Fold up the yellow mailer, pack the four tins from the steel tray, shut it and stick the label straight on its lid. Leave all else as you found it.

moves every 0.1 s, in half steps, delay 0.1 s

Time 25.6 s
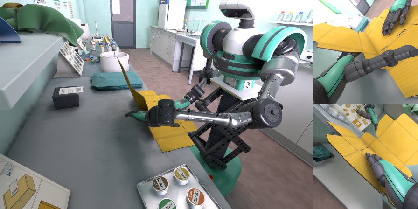C530 R535628429471594480423465447030t556604574i527644597m504654601r482645597l460624585e599597531 L495605374475597505537514408096t622499532i525358599m504347602r483355598l461379587e594568360

R505540507 L558528523
Rm499484515l500501498 L550536518
Rm499483515l500501499 L539536515
R505540507r501488511l500502497 L527532509
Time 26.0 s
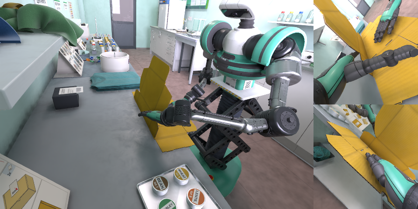C530 R535627429471594480423465447030t556604574i527643597m504654601r482645598l460622586e599597531 L507608379475597505537515408096t622499532i524355596m504347602r483355598l461379587e607573358

R505538507m499483516l500502498 L519528506
Rl500502498 L512522501
R505540507m499483516
Rl500501498 L498508498
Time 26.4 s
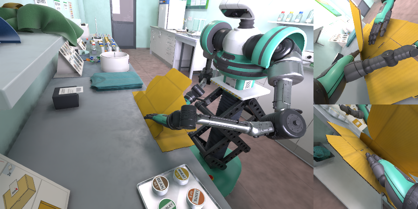C530 R535627429472594480423466446029t556604574i527643597m504654601r482644598l460623585e599597530 L513612381475597506536515408096t622499532i525355595m504347602r483355598l461379587e613574357

R505538507
Rr502489510
Rm499482516l499501498
Ri502488512r502490510l499501499
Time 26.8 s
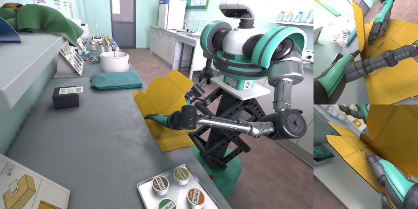C530 R535627429472594480423466446029t556604574i527643597m504654602r482644598l460622586e599597530 L513613381475597506536515408096t622499532i525355595m504347602r483355598l461379587e613574357

Rl499502498
Rr501490510
Ri501489511l500502497
Rr501491509
hold
Ri502490510l500501498
Ri502490509
Rr501491509l500501498
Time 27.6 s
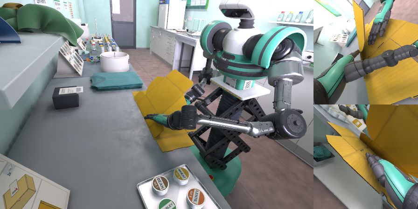C530 R535627429472594480423466446029t556604574i527643598m504654602r482644598l460622586e599597531 L513613381475597506536515408096t622499532i525355595m504347602r483355598l461379587e613574357

Ri501489510
Ri501488510r501491508
L489502493
Ri501489510 L470490484496502498500
L450484478494502497500
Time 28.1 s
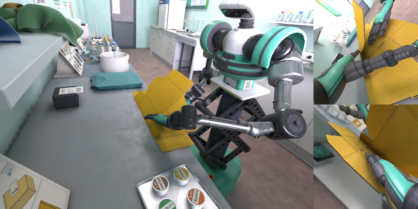C530 R535627429472594480423466446029t556604574i527643597m504654602r482644598l461622587e599597530 L512612381475597506536515408096t622499532i525355595m504347602r483355598l461379587e612574357

Rr501492508 L439486474
L437496474
L435504474
Rm499481516r502491509 L446510479
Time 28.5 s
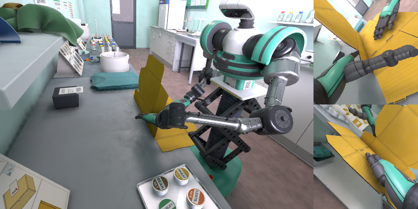C530 R535627429472594481423466446029t556604574i527643597m504654601r482644598l461622587e599597530 L502610376476597504536513407096t622499532i527356597m504347602r483355598l461379587e600571360

Ri501489511 L465512488
L485510492
Rm499481517
Rm499480517 L501510488500498498500
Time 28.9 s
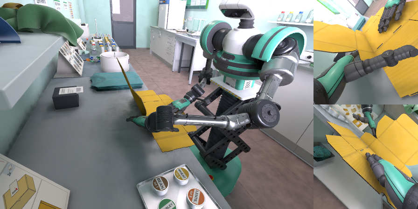C530 R535627429472594480423466446029t556604574i527643597m504653601r483644598l461622587e599597530 L494611373476597504536512407096t622499532i527356597m504347602r483355598l461379587e592569363

L512518469503492492500
L526526449506486487500
L541534430510480483500
Rm499480518r501492509 L547540429510478481500
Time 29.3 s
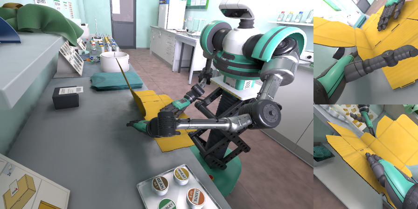C530 R535627429472594480423466446029t556604574i527643597m504653601r483644598l461622587e599597530 L497614368481598505541512410096t622499532i527356597m504347602r483355598l461379587e593569361

Ri501490510 L545538443510478481500
L540526469508484485500
Rr501493508 L537514492505494491500
L537502511502504496500
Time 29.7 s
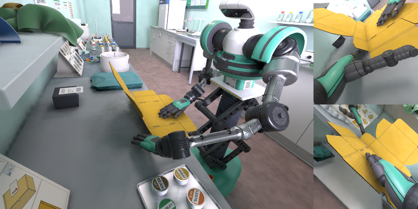C530 R535627429472594480423466446029t556604574i527643597m504654601r482645598l461622587e599597530 L507621357491599510555513417096t622499532i527356597m504347602r483355598l461379587e598569359

Rr501493507 L543492525500510498500e551506482
Rr501492509 L546484536496512498500
Rr501493507 L539478547493512495500
L534472550489508493500
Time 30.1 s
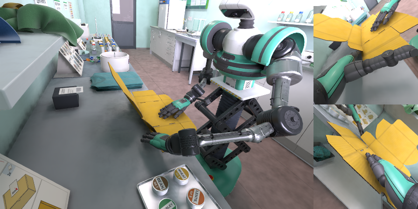C530 R535627429472594480423466446029t556604574i527643597m504653602r482644599l461622587e599597530 L516619361494599510551511415096t622499532i526356597m504347602r483355598l461379587e608571355

L538472551489500491500
Rr501493506 L542474551489490491500
L536476553489482491500
Ri501490509 L524482555489476491500
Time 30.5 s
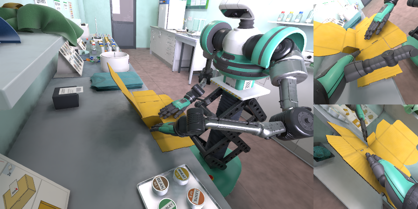C530 R535627429472594480423466446029t556604574i527643597m504654602r482644598l461622587e599597530 L525614371499600501552501414096t622499532i527357598m504347603r483355598l461379587e617570352

Rm499479518r501493507 L511488556491472491500
L501492555493468493500
L496494552493466493500
Ri501490510 L492496547495466493500
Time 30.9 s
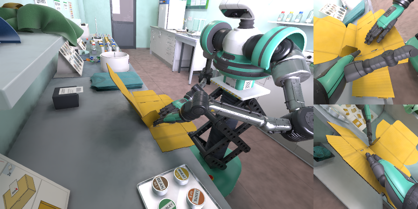C530 R535627429472594480423466446029t556604574i527643597m504654601r482644598l461622587e599597530 L529610382506600494567492426096t622499532i527356597m504348603r483355598l461379587e621569351

L491498545497468494500
L487500543497468496500
Ri501491510 L483502540497468496500
L480504536497470494500
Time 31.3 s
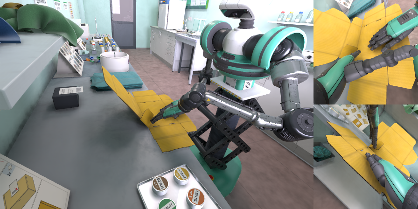C530 R535627429472594480423466446029t556604574i527643597m504654601r482644598l461622587e599597530 L528610392512599492582486445096t622499532i527356597m504348603r483355598l461379587e619572354

L478504534499470494500
Ri501489511r502492508 L481506526498476496500
Ri501488511m500478518 L486504512
hold
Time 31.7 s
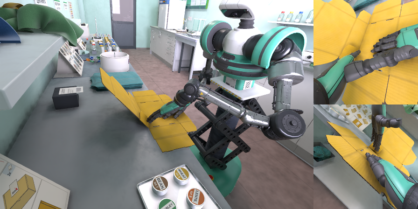C530 R535627429472594480423466446029t556604574i527643597m504654601r482644598l461622587e599597531 L524610399517598494591482463096t622499532i527356597m505348603r483355598l461379587e613576359

Ri501490509r501493507
Ri501491508m499479518
Ri501492508r501494507
hold
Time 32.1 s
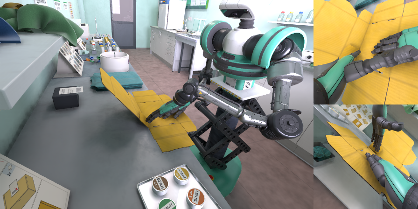C530 R535627429472594480423466446029t556604574i527643597m504653602r482644598l461622587e599597531 L524610399517598493591482464096t622499532i527356597m505347603r483355598l461379587e612576359

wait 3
Rm499478519
hold
Rm499477520
hold
Rr501493507
hold
hold
Rm500476520 L496504498
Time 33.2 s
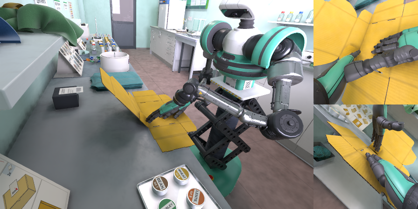C530 R535627429472594481423466446030t556604574i527644597m504654601r482645597l461622587e599597530 L524610399517598493591482464096t622499532i527356597m505347603r483355598l461379587e612576359

hold
L496504498
hold
hold
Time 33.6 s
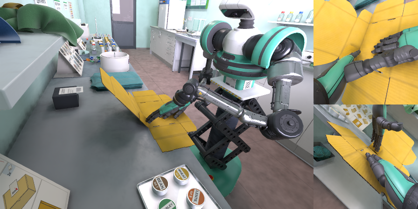C530 R535627429472594481423466446029t556604574i527643597m504654601r482645598l461622587e599597530 L524610399517598493591482464096t622499532i527356597m505347602r483355598l461379587e612576359

hold
R505508507 L513492492500504498500
R503480508m499475520 L530482483500508500500
R498466514512496481500i500492507 L531482478500510500500
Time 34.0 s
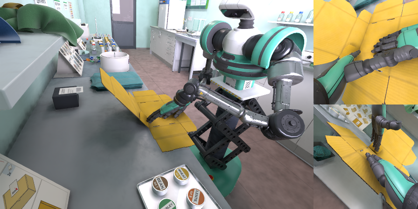C530 R535625429474595482422468446026t556604574i527640600m505651605r483642601l461622587e599597530 L525609398517598493591482462096t622499532i527356597m505347602r483355598l461379587e613576358

R493462525512490483500i500498502m499479515r500501500 L525488477500510500500
R485456542512482485500i499506494m499484512r499505495l499502497 L520492468500514498500
R479452556512474485500i499508493m499488508r499505494l499501498 L520492454500518498500
R476452562512468487500i499506494m499497502l499502497 L518494448500518498500
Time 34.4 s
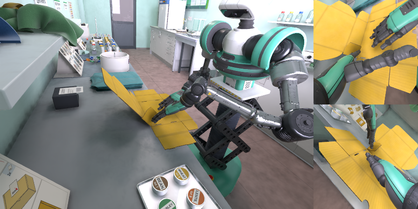C530 R533617435483597486425478437015t556604574i527639601m504630622r483642602l460622587e593597532 L531607392516598492587482454096t622499532i527356597m504347602r483355598l461379587e619572354

R477456560511466489500i500502497m500515489e426472560 L516498448500518500500
R477460558509466489500m501520486 L508500449500518500500
R477464554509466489500i500499500m501516487 L500504448500518500500
R480470548509464491500i500499500m500509492 L497504455500514500500
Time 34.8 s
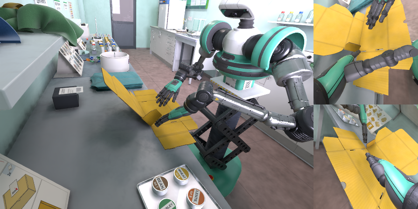C530 R529609448492599490441487420024t556604574i526641600m504645611r483642602l460622587e580592544 L533606381514598490580482443096t622499532i527356597m504347602r483355598l461379587e624567350

R483474540511464493500i500503496m500507493 L502504466500510500500
R488480531509466495500m500505495 L518504470503508504500
R492486519507472495500 L534508466507508511500
R497492508504480497500m500502497 L548510466510506515500
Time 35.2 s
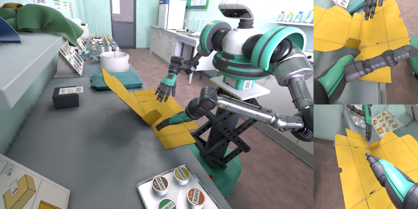C530 R526604455498600496462495407027t556604574i526640601m504653602r483642602l460622587e569585552 L535607374511599491576485437096t622499532i527356597m504347602r483355598l461379587e626564348

R498496502502488498500l500502497 L554508472514506518500
R496498500502486498500 L557508479516506520500
R490498497504478498500m500501498 L556508487518504518500
R481498492506470499500 L551506496518504514500
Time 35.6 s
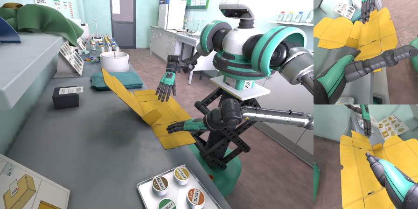C530 R526603456499600498473498404027t556604574i526640601m504652604r483642602l460622587e565583552 L545609369497600500574502433096t622499532i527356597m504347602r483355598l461379587e643555345

R471498486506466499500 L550504504519504512500
R462498481506466499500 L553504510521502509500e559518531
R458498477506466501500 L556504519524502503500
R455498474504466500500 L555504529522504499500
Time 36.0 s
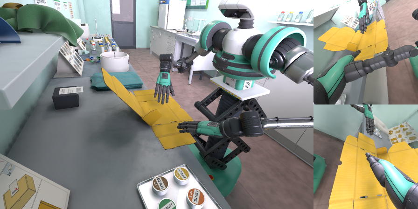C530 R519603453500600502497502400026t556604574i526640601m504651605r483642602l460622587e556582547 L555609370489598514572518433096t622499532i527356597m504347602r483355598l461379587e656552348

R453498472504466500500 L550502534523504495500
R453498470504468498500i501503496 L546502540523504493500
R453498468504470500500 L539500543521504490500
R455498468504470500500 L535500545520504488500
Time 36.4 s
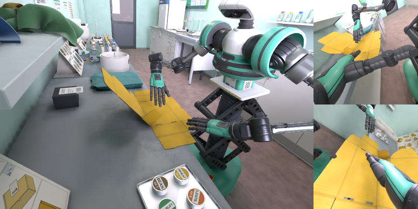C530 R510602447499600506521506402026t556604574i526640601m504651605r483642602l460622587e545579536 L565609378491595530571527435096t622499532i527356597m504347602r483355598l461379587e665557356

R461498469502472500500 L529500542517504490500e509498507
R476498481502484502500 L519500528511504493500
R491500493500494502500
hold
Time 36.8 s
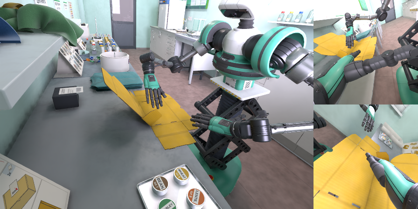C530 R503602442497600507536508407026t556604574i527640601m504651605r483642602l460622587e538575526 L570609385497592539571529436096t622499532i527356597m504347602r483355598l461379587e667557358

hold
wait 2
L502500502
L502498502
hold
